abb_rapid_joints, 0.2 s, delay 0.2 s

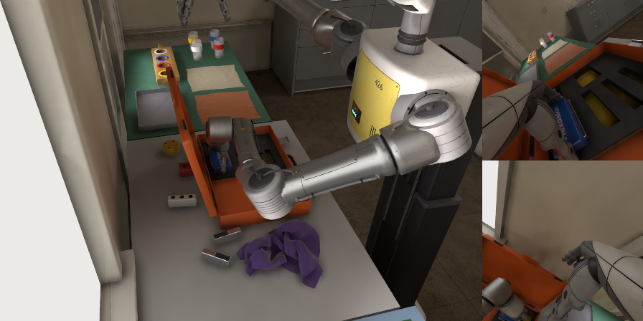R joints 81 81 -29 107 -92 103 -136, 510 -296 542, 0 0 -100, 100 0 0, 104, tips 9 -10 133, 25 112 135, 7 113 135, -11 113 131. L joints 65 3 -79 85 60 -49 7, 481 -287 48, -4 -1 -100, -4 100 -1, 104, tips 9 9 133, 25 -112 135, 7 -112 135, -11 -112 132. Torso joints 762. Base. Camera 626 846 938, -15 -77 -62, -98 18 0
T_ROB_R: MoveAbsJ [80.6,81.3,-29.3,107.1,-92.2,102.9,-136.0], vmax, fine, tool0;
T_ROB_R: g_MoveTo 103.7;
T_ROB_R: Set_thumb [8.8,-9.9,133.1];
T_ROB_R: Set_index [24.9,112.2,134.9];
T_ROB_R: Set_middle [6.5,112.7,135.3];
T_ROB_R: Set_ring [-11.4,113.1,131.4];
T_ROB_L: MoveAbsJ [64.9,2.9,-78.8,84.6,60.3,-48.9,7.0], vmax, fine, tool0;
T_ROB_L: g_MoveTo 103.7;
T_ROB_L: Set_thumb [8.8,9.5,133.2];
T_ROB_L: Set_index [24.8,-112.4,134.9];
T_ROB_L: Set_middle [6.7,-112.4,135.5];
T_ROB_L: Set_ring [-10.8,-112.4,131.5];
Set_torso [762.0];
Set_base [0.0,0.0,0.0];

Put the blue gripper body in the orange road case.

T_ROB_L: MoveAbsJ [65.4,3.2,-78.4,85.2,60.5,-49.4,7.4], vmax, fine, tool0;
T_ROB_L: Set_thumb [8.8,8.5,133.2];
T_ROB_L: Set_index [24.7,-111.8,135.2];
T_ROB_L: Set_middle [6.7,-112.6,135.5];
